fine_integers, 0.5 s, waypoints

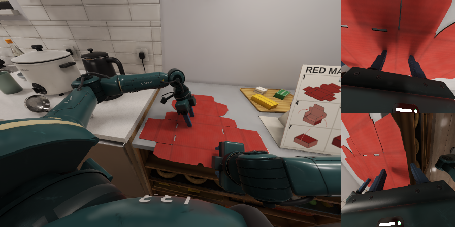R 348 7 896, 50 21 -84, -77 -33 -55, 66. L 486 173 898, 9 -38 -92, 97 24 0, 59. Base. Head 32 40. Camera 100 45 1264, 65 41 -64, 53 -85 0
34814,723,89567,-21892,14497,-4293,6614,48642,17319,89758,17322,22044,-3513,5874,0,0,0,5590,6992

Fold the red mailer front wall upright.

36531,1326,92937,-21911,14514,-4260,6614,48684,17255,88771,17331,22096,-3480,5867,-8,2,0,5590,6992
